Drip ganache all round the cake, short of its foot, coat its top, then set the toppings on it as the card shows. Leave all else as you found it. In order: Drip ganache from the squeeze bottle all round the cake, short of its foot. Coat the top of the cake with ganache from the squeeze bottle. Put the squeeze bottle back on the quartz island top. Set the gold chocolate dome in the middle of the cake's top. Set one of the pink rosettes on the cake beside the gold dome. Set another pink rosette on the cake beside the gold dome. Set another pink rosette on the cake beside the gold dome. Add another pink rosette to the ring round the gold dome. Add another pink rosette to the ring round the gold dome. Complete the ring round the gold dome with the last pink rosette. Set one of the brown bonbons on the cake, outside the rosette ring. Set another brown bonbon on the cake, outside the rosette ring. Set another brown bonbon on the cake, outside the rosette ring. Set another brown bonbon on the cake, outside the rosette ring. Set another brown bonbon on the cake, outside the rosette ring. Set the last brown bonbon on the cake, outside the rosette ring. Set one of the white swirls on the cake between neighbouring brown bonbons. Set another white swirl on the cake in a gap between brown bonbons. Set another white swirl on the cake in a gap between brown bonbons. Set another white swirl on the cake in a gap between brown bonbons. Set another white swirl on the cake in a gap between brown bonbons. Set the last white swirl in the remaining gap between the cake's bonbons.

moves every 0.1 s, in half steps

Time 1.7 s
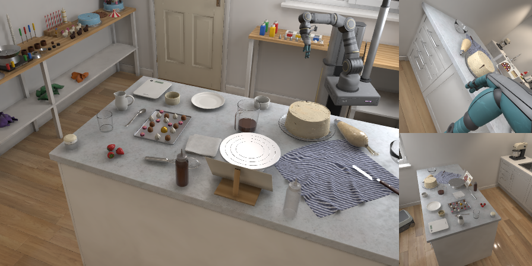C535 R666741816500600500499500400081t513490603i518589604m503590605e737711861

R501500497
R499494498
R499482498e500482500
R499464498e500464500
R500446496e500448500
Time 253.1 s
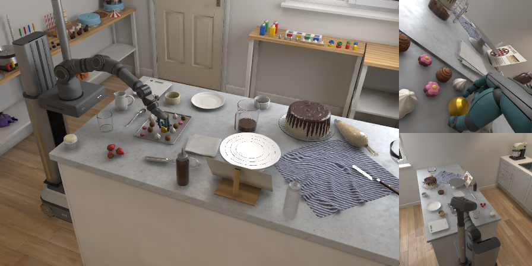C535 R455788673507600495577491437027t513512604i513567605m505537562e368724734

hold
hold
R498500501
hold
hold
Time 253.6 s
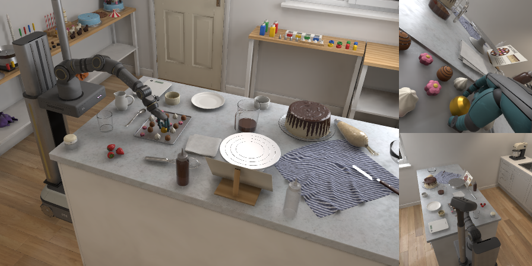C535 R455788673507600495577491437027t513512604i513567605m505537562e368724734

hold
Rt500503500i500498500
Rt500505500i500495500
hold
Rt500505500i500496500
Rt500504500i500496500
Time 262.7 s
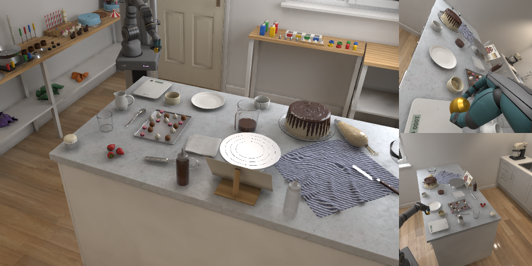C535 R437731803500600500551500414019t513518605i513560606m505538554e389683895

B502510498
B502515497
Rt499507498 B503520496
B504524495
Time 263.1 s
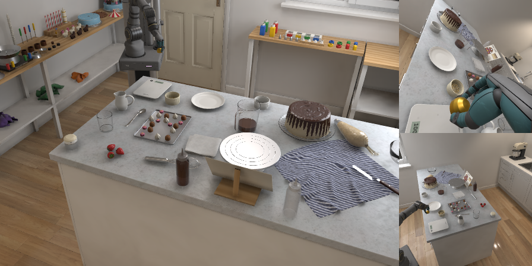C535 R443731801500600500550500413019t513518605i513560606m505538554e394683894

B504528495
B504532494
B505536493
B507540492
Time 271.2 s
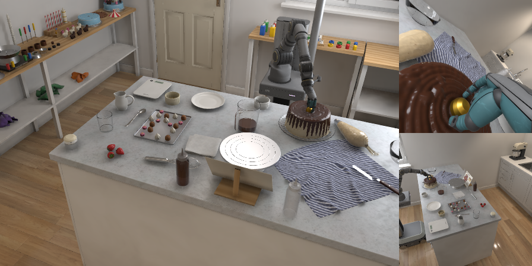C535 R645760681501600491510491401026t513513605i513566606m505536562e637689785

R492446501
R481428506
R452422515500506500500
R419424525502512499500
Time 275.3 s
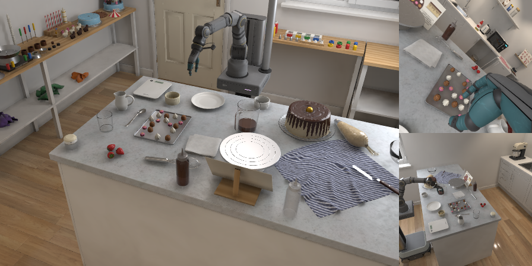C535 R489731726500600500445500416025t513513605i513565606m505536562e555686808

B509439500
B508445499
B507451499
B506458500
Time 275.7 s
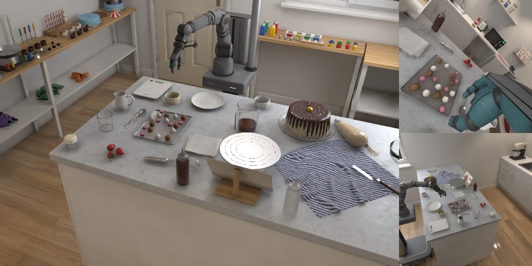C535 R466731732500600500445500416025t513513605i513565606m505536562e531686814

B505467500
B504476500
B502486500
hold
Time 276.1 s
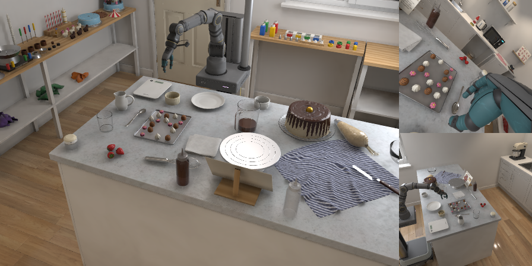C535 R457731734500600500445500416025t513513605i513565606m505536562e521686817

hold
hold
hold
hold
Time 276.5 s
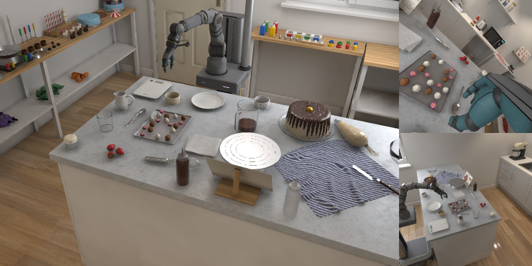C535 R458731734500600500445500416025t513513605i513565606m505536562e521686817

R490516487500508500500t500504500i500496500
R482534473500518500500i500496499
R471560458500536500500t501508499i501492499m500500498
R465576450500550500500t500501500i500499500m500500501
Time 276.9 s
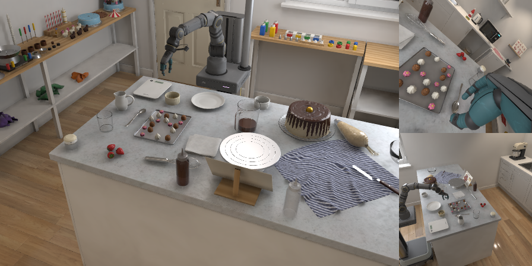C535 R455737730500600500436500423017t513518604i513560605m505536561e520688813

R465588450500560500500t500504500i500496500m500501500
R467592456500566500500t499499500i499502500m500500501
R472592462499568503500
R477592469499570503500t500499500i500502500
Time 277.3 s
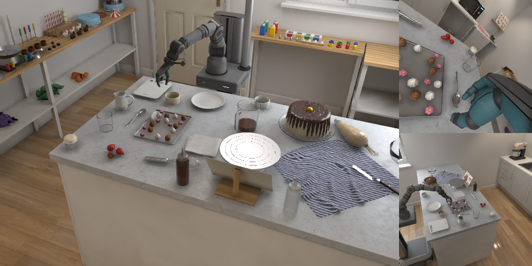C535 R450751723501600501414501450018t512518604i513561605m505536562e521697800

R482596473499570503500
R484600479499570503500
R486606482500566500500
R490606487500562500500
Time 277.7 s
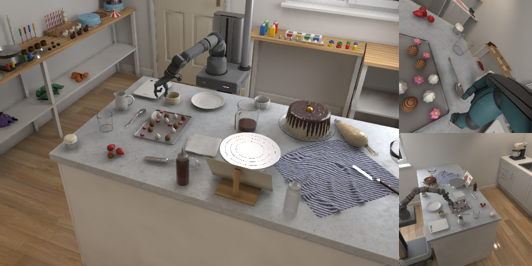C535 R448767719500600500401501484018t513518605i513561605m505536562e523711788

R492596492500552500500
R496580495498538501500
R497552499498522501500
hold
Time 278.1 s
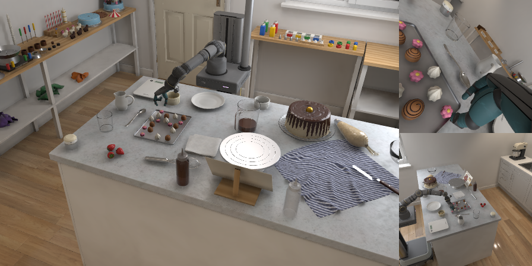C535 R447779719500600500400500505018t513518605i513561605m505536562e521722783

R498510501500504500500
hold
hold
hold
R500524500
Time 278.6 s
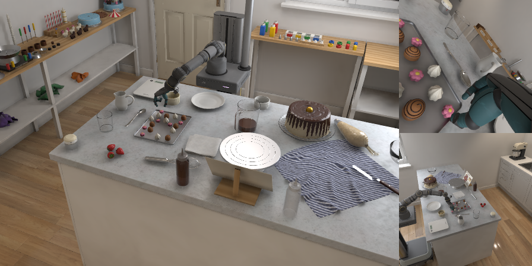C535 R447779719500600500400500506018t513518605i513561605m505536562e520723782

R499546498
R499556498
R497548499
R498530501
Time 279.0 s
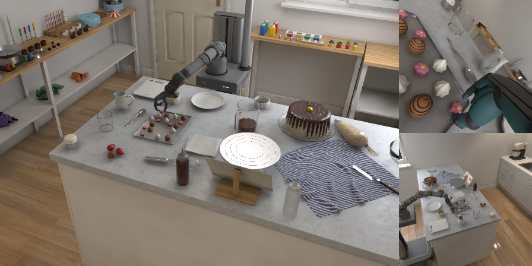C535 R447786718500600500400500506018t513518605i513561605m505536562e520726781

hold
hold
hold
hold
Rt500503500i500498500
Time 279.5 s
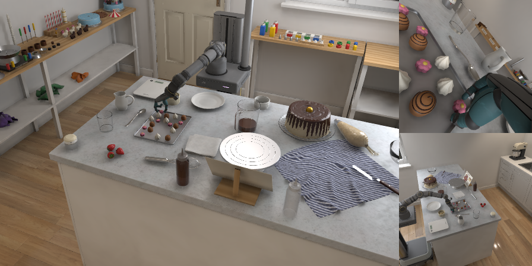C535 R447789718500600500400500505018t513518605i513561605m505536562e520727781

Rt500505500i500496500
Rt500505500i500496500
Rt500505500i500496500
Rt500504500i500496500
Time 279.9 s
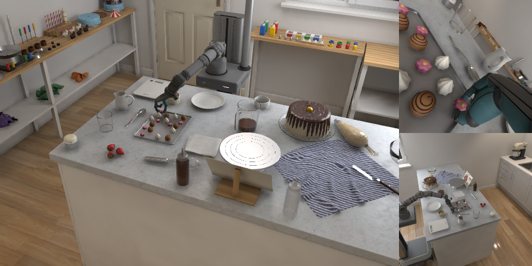C535 R447789718500600500400500505011t513523605i513557605m505536562e520727781

Rt500504500i500496500
Rt500502499i500498499
Rt501506498i501494498m500500498
Rm500500497
Rt500507499
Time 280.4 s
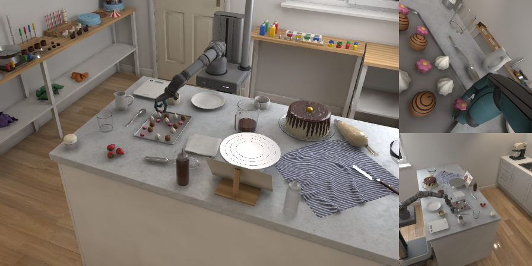C535 R447789718500600500400500505010t513524604i513556605m505536561e520727781

Rt500506499i500494499m500500497
Rm500500497
hold
hold
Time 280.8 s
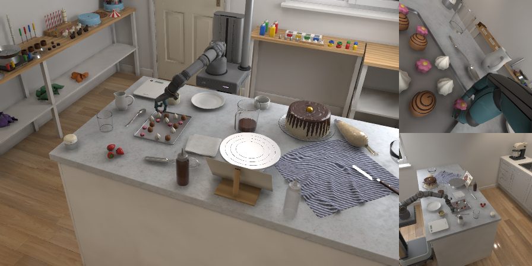C535 R447789718500600500400500505009t513524604i512556605m506536557e520727781

R498474501m500500498
R500448500
R508412499500496500500
R522388499500490500500m500501498
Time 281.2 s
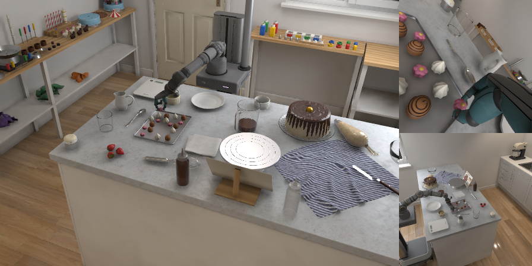C535 R447782718500600500400500505009t513524604i512556605m506536555e520724782

R545378498500476500500
R568378496500462500500e556414538
R591390497500448500500e568406551
R607400494500438500500
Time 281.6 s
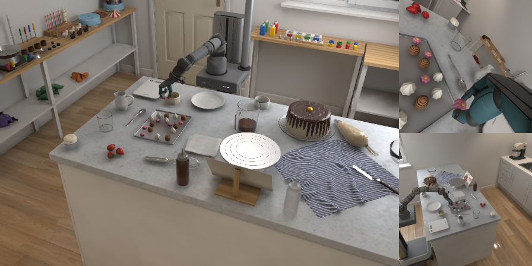C535 R456764717500600500401500488010t513524604i512556605m506537554e528712787

R617414496500432500500
R621424496502428499500
R622436498502424499500
R620442499502424499500
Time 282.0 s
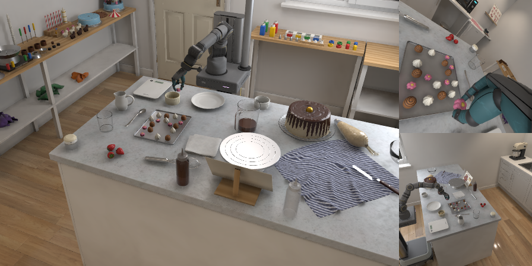C535 R475751717500600500412500452010t513524604i512556605m506537554e536698799

R621448501500424500500
R620452504500424500500
R622456503499424498500
R622458505499424498500
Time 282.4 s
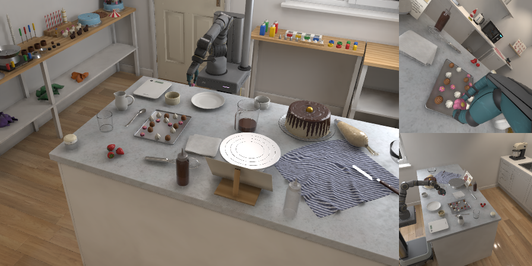C535 R494743717500600500439500421010t513524604i512556605m506537554e536688812

R628460507499424498500
R631460509500424500500
R636462511500426500500
R641464512502428499500
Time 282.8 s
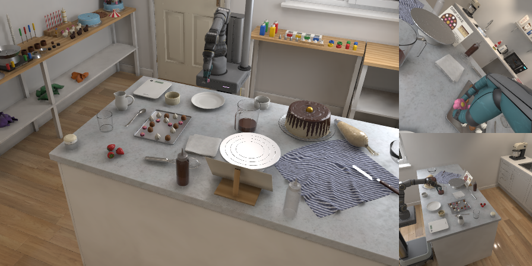C535 R514737718500600500475500403010t513524604i512556605m506537554e534684821

R640466514502436499500
R636468516502444499500
R618474515499456498500
R593480513499468498500
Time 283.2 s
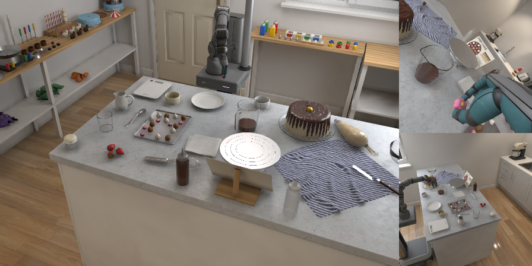C535 R536733720499600500507500400010t513524604i512556605m506537554e534683824

R559488509499480498500
hold
hold
hold
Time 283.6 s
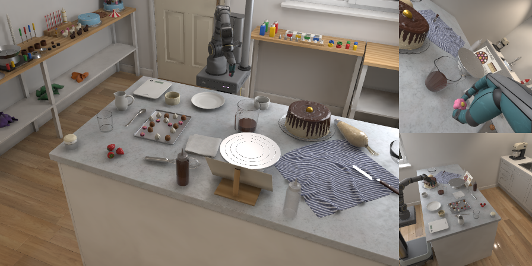C535 R543731721500600500516500401010t513524604i512556605m506537554e534683825

hold
hold
B500502500
B499509500
B498519500
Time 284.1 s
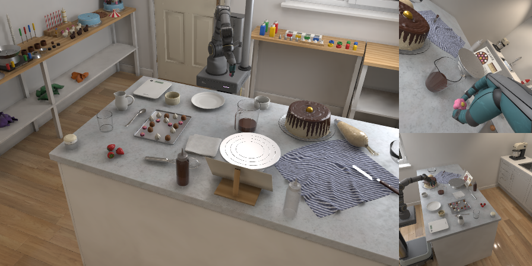C535 R544731721500600500516500401010t513524604i512556605m506537554e536683825

R504500498 B497529500
B496539500
Rt499506498 B494547500
B493554500
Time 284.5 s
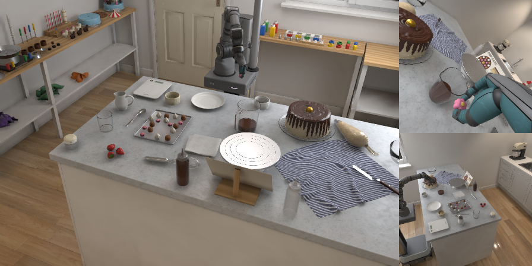C535 R559731716500600500516500401010t513524604i512556605m506537554e551683820

B493560500
B493565500
B493567500
B492569501
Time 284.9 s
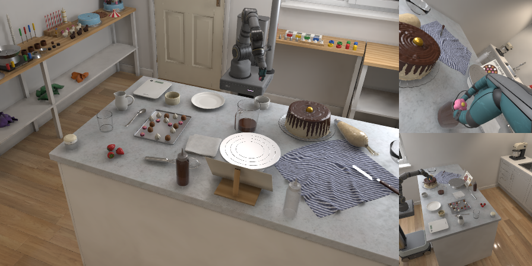C535 R586731709500600500516500401010t511524604i512556605m506537554e576683813

B492569501
B492568500
B493565500
B493560500
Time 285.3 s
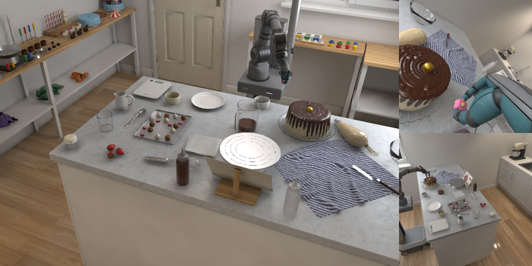C535 R614731701500600500516500401010t511524604i512556605m506537554e604683805

B494554500
B495547500
B496539500
B497530500
